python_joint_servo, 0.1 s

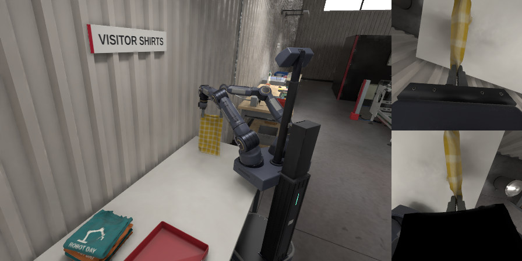R joints -18 57 40 56 -45 93 4, 520 66 334, -1 0 -100, 75 -66 -1, 3. L joints -7 48 7 49 -25 87 -117, 617 180 321, 0 0 -100, -76 65 0, 3. Torso joints 588. Base. Camera -775 1093 889, 79 -48 -39, -51 -86 4
right.servo_j([-0.317, 0.988, 0.697, 0.981, -0.793, 1.618, 0.062])
right.gripper.move(0.003)
left.servo_j([-0.116, 0.842, 0.116, 0.856, -0.434, 1.524, -2.048])
left.gripper.move(0.003)
torso.move(0.588)
base.move(0.000, 0.000, 0.000)

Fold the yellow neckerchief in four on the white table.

right.servo_j([-0.335, 0.979, 0.694, 0.953, -0.789, 1.648, 0.054])
right.gripper.move(0.006)
left.servo_j([-0.125, 0.843, 0.116, 0.816, -0.433, 1.564, -2.055])
